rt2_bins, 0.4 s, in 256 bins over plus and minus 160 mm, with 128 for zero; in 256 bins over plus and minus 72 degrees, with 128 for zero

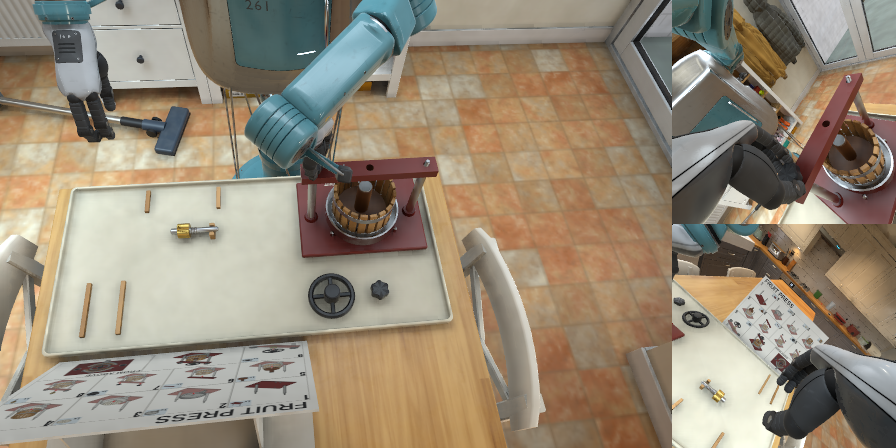R 423 -269 289, 0 0 -100, 100 0 0, 39, tips 15 20 124, 22 74 126, 4 73 125. L 461 41 206, 0 0 -100, 93 -37 0, 25, tips 19 -26 125, 22 -65 125, 3 -65 125. Base. Camera 932 -12 860, -47 10 -88, 10 99 6

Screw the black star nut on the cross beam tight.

0 128 128 128 128 128 128 151 128 128 128 128 128 128 128 128 128 128 128 128 128 128 123 230 128 128 128 128 128 128 128 128 128 128 128 128
